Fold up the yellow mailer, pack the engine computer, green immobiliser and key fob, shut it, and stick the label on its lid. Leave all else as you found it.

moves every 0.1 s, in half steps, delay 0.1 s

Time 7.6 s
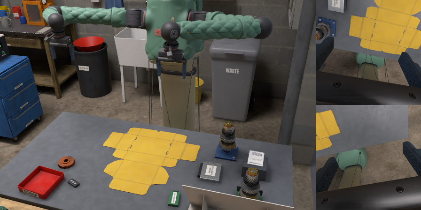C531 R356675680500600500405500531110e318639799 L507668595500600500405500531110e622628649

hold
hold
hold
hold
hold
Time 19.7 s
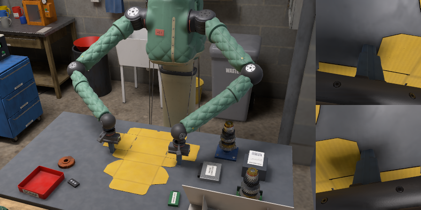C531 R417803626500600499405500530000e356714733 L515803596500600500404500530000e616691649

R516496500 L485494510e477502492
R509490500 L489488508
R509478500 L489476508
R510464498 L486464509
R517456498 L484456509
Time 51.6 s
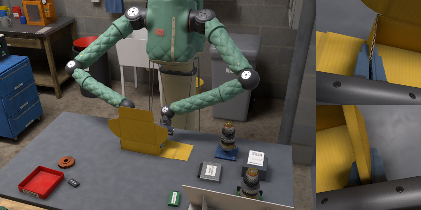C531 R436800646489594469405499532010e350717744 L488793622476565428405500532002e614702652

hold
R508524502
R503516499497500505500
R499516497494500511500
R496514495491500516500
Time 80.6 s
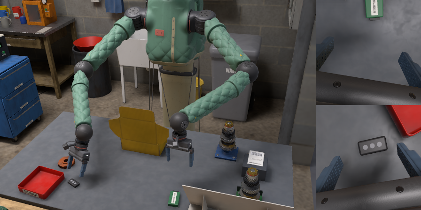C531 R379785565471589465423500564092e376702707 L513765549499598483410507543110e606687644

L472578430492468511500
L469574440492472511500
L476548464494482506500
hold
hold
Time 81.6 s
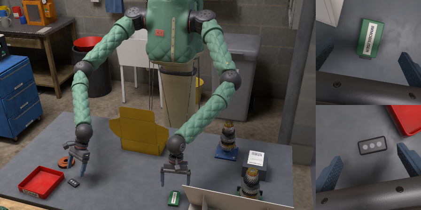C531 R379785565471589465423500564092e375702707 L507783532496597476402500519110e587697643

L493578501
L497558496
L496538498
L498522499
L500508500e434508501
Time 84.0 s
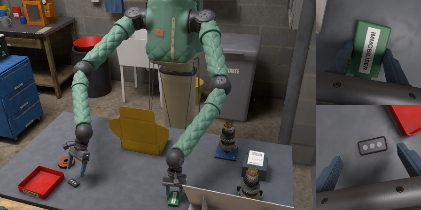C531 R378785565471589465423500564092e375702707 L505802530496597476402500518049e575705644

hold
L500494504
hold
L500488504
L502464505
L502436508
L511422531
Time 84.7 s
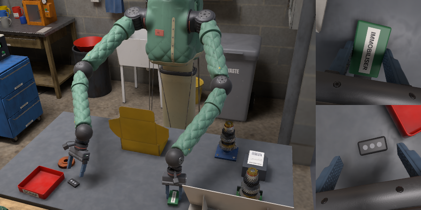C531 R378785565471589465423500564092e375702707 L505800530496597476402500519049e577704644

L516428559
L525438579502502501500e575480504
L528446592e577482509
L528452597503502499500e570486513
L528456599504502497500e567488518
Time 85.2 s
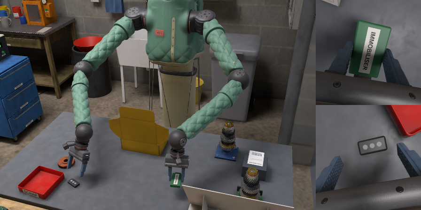C531 R379785565471589465423500564092e375702707 L510782545495597476402500519049e601696645

L527458601e561488517
L525462602503502499500e558490520
L524464604503504499500e555492520
L525466606e552492521
L520470606503502499500e546492520
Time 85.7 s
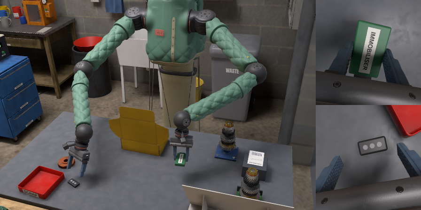C531 R379785565471589465423500564092e376702707 L517772571496597477402501521049e624690652

L517474609503502499500e541498522
L509480609503504499500e533502520
L507484610e529502518
L496486609502502501500e518502512
L486490611502504501500e511506508
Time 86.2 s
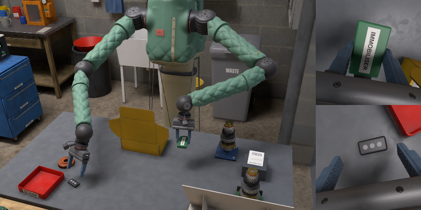C531 R379785565471589465423500564092e376702707 L521766598496597478403501524049e638688659

L471498605
L455506601500504500500
L437510589500504500500
L424514575500504500500e435532472
L411518564500504500500e419534465
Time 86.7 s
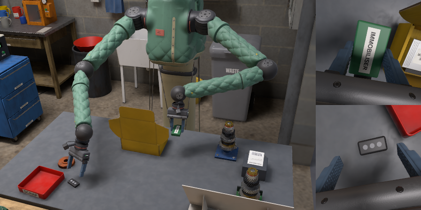C531 R379785565471589465423500564092e376703707 L512766624494597478404500527049e637691660

L405518554498504499500e410538465
L401518540497504501500e403540469
L398518529499504502500e398538470
L399518523499504502500e396534474
L402516522e398534479
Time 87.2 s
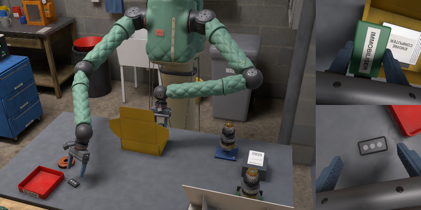C531 R379785565471589465423500564092e376702707 L487772636493597478405500530049e615700652

L438508514497502501500e431522488
L478500507
hold
hold
hold
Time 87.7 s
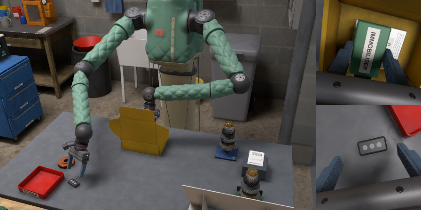C531 R378785565471589465423500564092e376702707 L473775639493597477405500531049e602704649

hold
L500500500
L502502501
hold
hold
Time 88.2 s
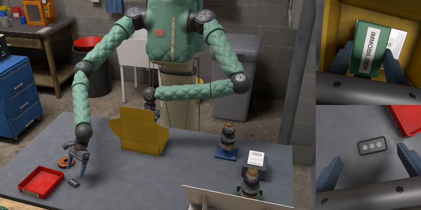C531 R378785565471589465423500564092e376702707 L473775639493597477405500531049e602704649

hold
L500526500
L501558498
L502572501e487534511
L502566501e486528509
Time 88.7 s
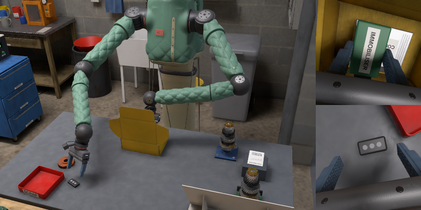C531 R378785565471589465423500564092e376702707 L474783638493597477405500532049e602707650

L499552502
L501540503
L500526504
L501516503
L499506502
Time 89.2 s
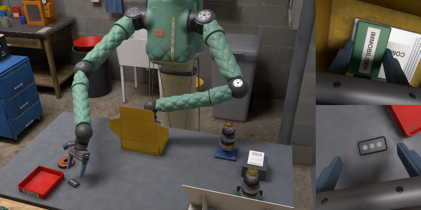C531 R378785565471589465423500564092e376702707 L474795638493597477405500532049e601713652

L501500503
hold
hold
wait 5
R494530503 L499496502500498500524
R486562501
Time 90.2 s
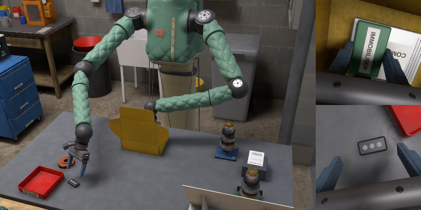C531 R378785565471589465423500564092e376702707 L474796638493597477405500531049e601714653

R485568499
R487548495 L501494503
R491530495 L501468503
R492518498 L501438503e499476488
R497506501 L501412503e501462482
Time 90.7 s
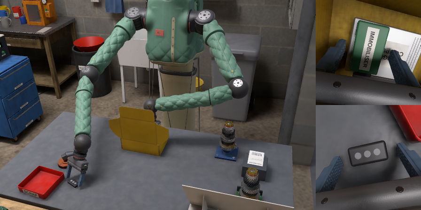C531 R375800563471589465423500564092e384709704 L474792638493597477405500531073e601713652

L501406503e501460482
R500496504 L499438502
L499476502
hold
hold
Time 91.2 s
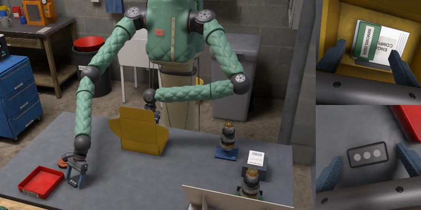C531 R374801563471589465423500564092e386710703 L474778638493597477405500531073e602706649

hold
hold
hold
R500492504
hold
hold
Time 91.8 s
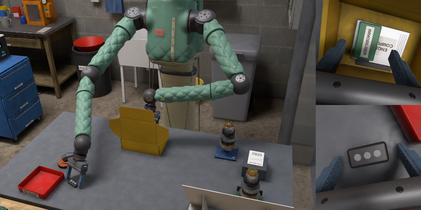C531 R374801563471589465423500564092e386709703 L474778638493597477405500531073e602706649

hold
R500496504500500500460
R500496504500500500460
R500494504500500500460
R501494503500500500460
R501494503500500500490
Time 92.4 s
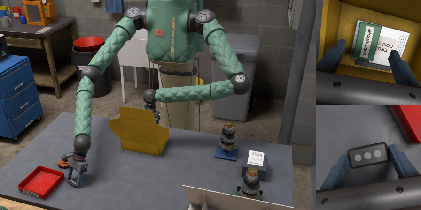C531 R374801563471589465423500564067e386709703 L474778638493597477405500531073e602706649

R503496504500500500490
R502494505498500499490
hold
hold
R501496503
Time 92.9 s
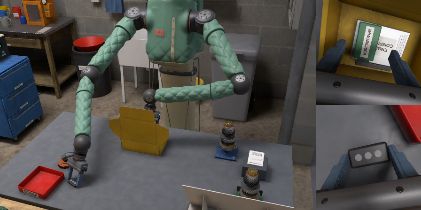C531 R374801563471589465423500564065e385710704 L474778638493597477405500531073e602706649

hold
hold
hold
R502462505 L517480493499514506500
R504430509e490474493 L535464482496528512500
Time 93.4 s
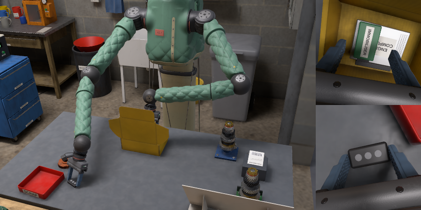C531 R374801563471589465423501564065e386710703 L474778638493597477405500531073e602706649

R515414526502498501500e466466509 L544454478495534513500
R530416546501496503500e452474522 L543456480496536512500
R541424563501494503500e447484535 L545462479496534512500
R547430573501494503500e448484538 L549466476496534512500
R548434576502494501500e454482534 L551470477497534510500
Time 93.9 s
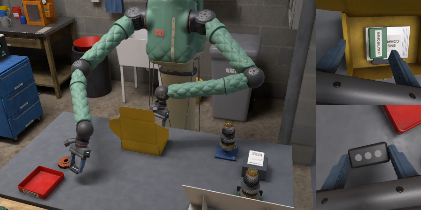C531 R380782571470589464421499562065e369702712 L484768633476595478418492557073e622697653

R546434575502494501500e460484533 L552472480495536509500
R542434579502494501500e460480533 L549474481495536509500
R537434583502492501500 L547476480495534509500
R534434584502492501500 L544476478495534509500
R532434585502494501500 L541478479496534507500
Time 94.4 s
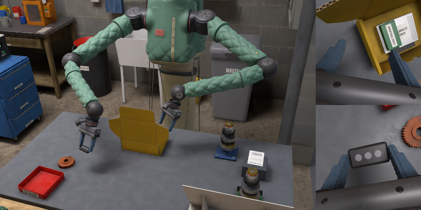C531 R390767589471588463418497558065e352695726 L496762627463592484439489578073e640687660

R530434589502494501500e467480537 L539478478496536507500
R529438590502492501500e467476537 L535480478495536509500
R529440593502492501500e469478536 L528482477497536510500
R530444596502492501500e470480539 L521484477497536510500
R531450594502492501500e473484538 L517482477495534509500
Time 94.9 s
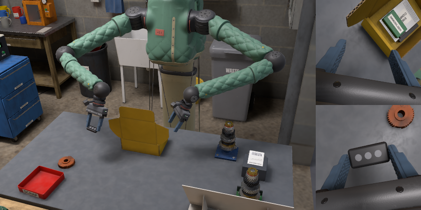C531 R399749615472588462414495552065e341689739 L508757620451587496471488595073e650682666

R537458597502490501500e476488537 L515482476494534511500
R547472598501488498500e482496533 L506482476494536511500
R558486590501488498500e490504522 L495482475496534512500
R571508579501490498500e502516505 L486484475495534513500
R578528562502490496500e513528489 L482484474495534513500
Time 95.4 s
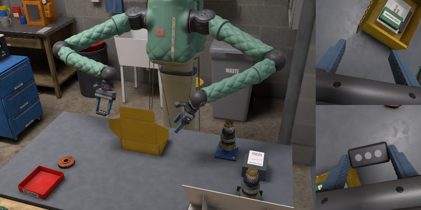C531 R409740637475588460410495544065e334685750 L511753614445583508500491600073e651682667

R586546546500490496500e525540475 L481482472495534513500
R588556531499492497500e532548465 L482484474496532512500
R588564513499492497500e542552455 L487488486498520508500
R585568502500492496500e546552452 L495494497
R585570498500494496500e553556449
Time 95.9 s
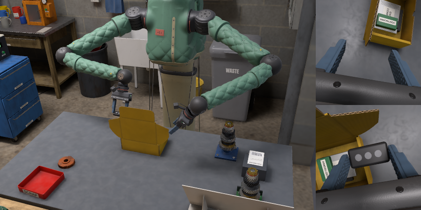C531 R432753649481589458407497536065e340695744 L506749606440576523531496595073e644686663

R585570494499496497500e557558449
R584570491499496497500e560556451
R575566491499494497500e557550458
R546540495e537532474
R516514500
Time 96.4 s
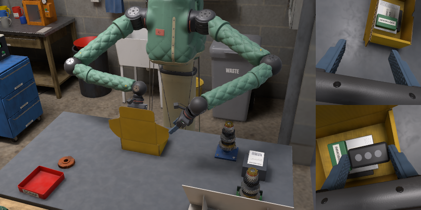C531 R454772647485589457405499532065e354709733 L506749606439576523531496595073e644686663

hold
R497496505
hold
hold
R498530499498500499500
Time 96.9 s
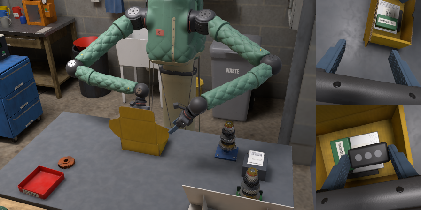C531 R456774646486589457405500531065e355710732 L506749607440576523531496595073e644686663

R499560497
R498576499e517534502
R500568500e516528500
R498556504e515524501
R498542504
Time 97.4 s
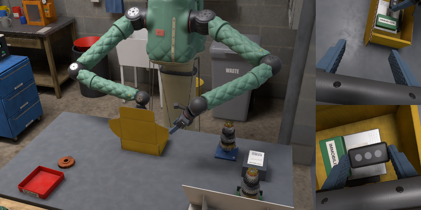C531 R457788645486589457405500531065e357716733 L506750606439576523531496595073e644686663

R498526504
R500516504
R499508502
hold
hold
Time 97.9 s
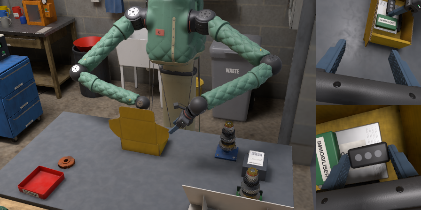C531 R456795646486589456405500531065e359720734 L506749606439576523531496595073e644686663

R497502501500502500512 L499496502500500500467
hold
R497502501500500500500
L498496504
hold
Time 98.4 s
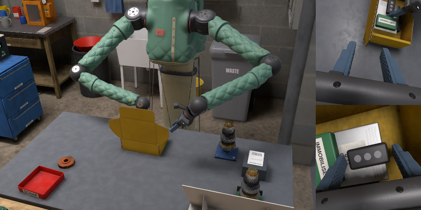C531 R456796646486589457405500532077e359720734 L506749606439576523531496595042e644686663

hold
R501492503
R501468503
R498438504e491474488
R489414503498496499500e480458491
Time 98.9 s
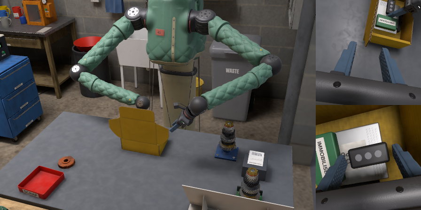C531 R457793646486589457405500531077e359719734 L506749606439576523531496595040e644686663

R481406506498492499500e468450501
R457420509497480496500e449444527
R435436511496470495500e432440554
R424448514496464495500e426438569
R430452512496462495500e437440566
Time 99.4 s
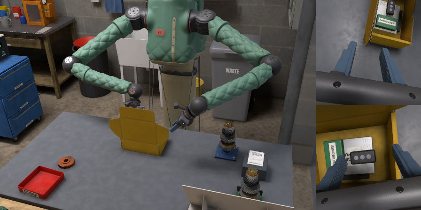C531 R448773647494588453402503518077e346705740 L506749606439576523531496595040e644686663

R438458510496462495500e446446562
R442460507496462495500e455444555
R447464506497462496500
R451464503496462498500
R457468504496462498500
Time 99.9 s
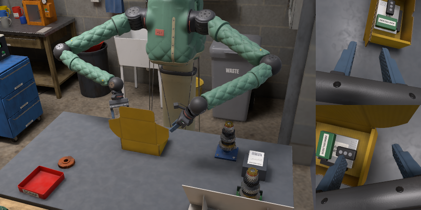C531 R432762649514586452402506483077e331690758 L506749606439576523531496595040e644686663

R460470503496462498500
R462472500496462498500
R467474498496460498500
R473478495496462498500
R475480491495462497500
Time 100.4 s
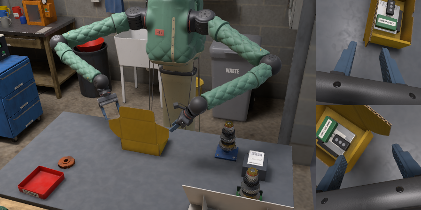C531 R421755648532584457414507450077e325679767 L506749606439576523531496595040e644686663

R476482489495462497500
R477482488495462497500e503490486
R483484484495462497500
R485488481494462494500
R489492478492462494500
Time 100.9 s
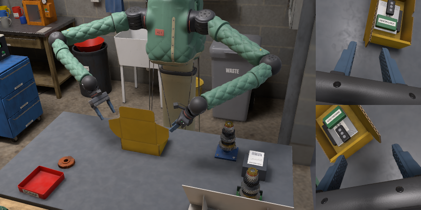C531 R416751645546582466433506426077e325675768 L506749606439576523531496595040e644686663

R490494476492462494500
R490492476492462494500
R491494479494464494500
R495496488495478497500
hold
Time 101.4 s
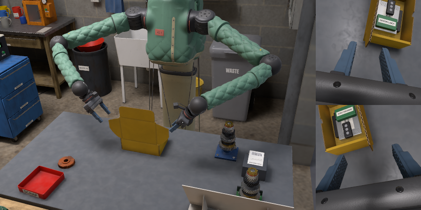C531 R412750638561577481465504406077e327681763 L506749606439576523531496595040e644686663

R501496503500500500500
hold
R504500500500500500460 L498502504498500499496
R519520494500500500460 L482522508
R535542489500500500460e521522457 L467542514e460524481
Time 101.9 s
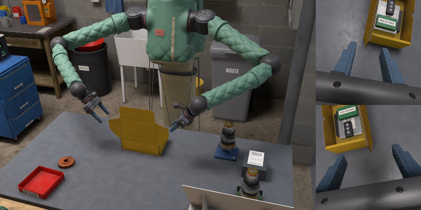C531 R412749637562576482469503405077e328682761 L506749607439576523531496595040e644686663

R544552490502500501469 L459554517e455528478
R542546489 L463548514
R528528495 L477530513
R511508501 L492506507
hold
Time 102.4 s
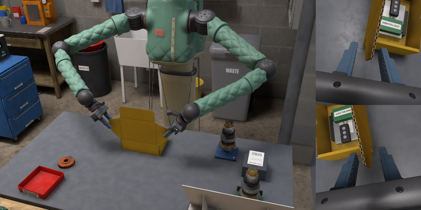C531 R422761634562577483469504405036e332686754 L497761609440577523531496595036e638691660

L502496505
hold
hold
hold
hold
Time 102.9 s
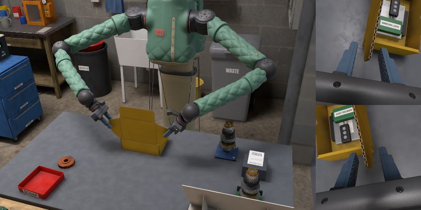C531 R422761635562577483469504405036e332686754 L497761610440577522531497595036e638691660

hold
R501498503
hold
hold
hold
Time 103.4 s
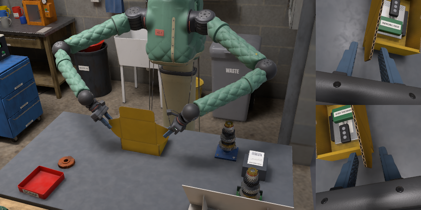C531 R422761634562577483469504405036e332687754 L497761610440577522531496595036e638691660

R501498503500500500464 L499496502500502500464
hold
hold
hold
hold
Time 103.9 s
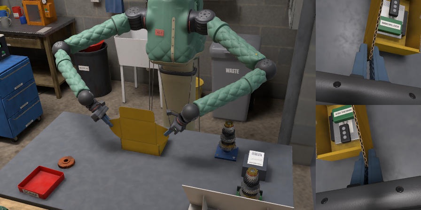C531 R422761634562577483469504405003e332687754 L497761610440577523532496595007e638691660

R499496502
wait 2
R502496508499516502500 L502498508498484499500
R505496516501532503500 L505498516498468499500
R507496520501538503500 L505496521499462497500
R508496518501538503500e494484508 L505498521499462497500
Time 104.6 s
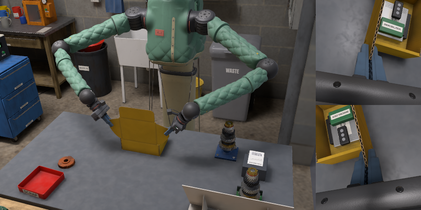C531 R422761635559577476459504409002e331685757 L498761611438577516521497598002e641690662

R509496516502538501500e495480502 L501498519499462497500
R510496515502538501500e498488499 L501498519499462497500
R510496515502538501500e501498498 L499498518499462497500
R513496514502538501500e503504495 L499498518501462498500
R515496515502538501500e506514492 L499498520501462498500
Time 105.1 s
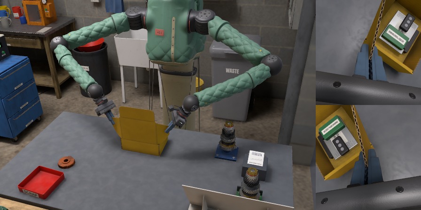C531 R424761639547577457430503429002e328681761 L498761616437578493486498599002e647687665

R515498515502538501500e508524493 L496498520501462498500
R516498513502538501500 L494498520499462497500
R517498511502538501500 L492498519499462497500
R518498509499536502500 L493498517498464499500
R519500510496536503500 L492500519497464501500e479538498
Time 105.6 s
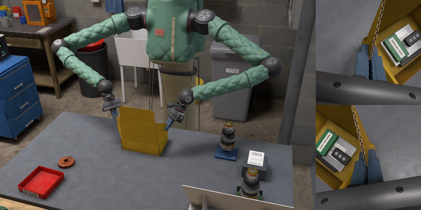C531 R428761642528578444410502457003e329687763 L496761620445578472453498588003e647692667

R520500513495536502500 L491502520492462502500e476542498
R520502513492536502500 L492502523491464504500
R520504513490536502500 L490504522491464504500
R519504510490536502500e529552475 L489504521491464504500
R520504509490536502500e534552471 L489504521490464506500
